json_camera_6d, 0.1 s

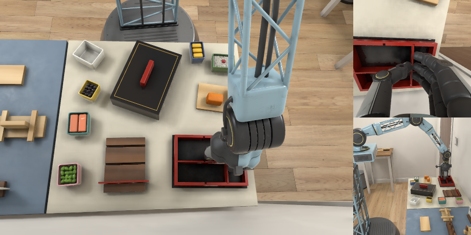R 139 108 676, 4 33 94, 100 -1 -4, 0, tips 0 -11 175, 30 10 178, 0 10 178, -30 10 178. Camera 703, 7 -32 -94
{"arm": {"position": [0.139, 0.108, 0.676], "rotation": [0.008, -0.944, 0.331, 0.999, -0.005, -0.039], "gripper": 0.000, "thumb": [0.000, -0.011, 0.175], "index": [0.030, 0.010, 0.178], "middle": [0.000, 0.010, 0.178], "ring": [-0.030, 0.010, 0.178]}}

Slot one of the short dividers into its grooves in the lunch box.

{"arm": {"position": [0.138, 0.109, 0.678], "rotation": [0.009, -0.944, 0.331, 0.999, -0.004, -0.038], "gripper": 0.000, "thumb": [0.000, -0.012, 0.175], "index": [0.030, 0.009, 0.178], "middle": [0.000, 0.009, 0.178], "ring": [-0.030, 0.009, 0.178]}}
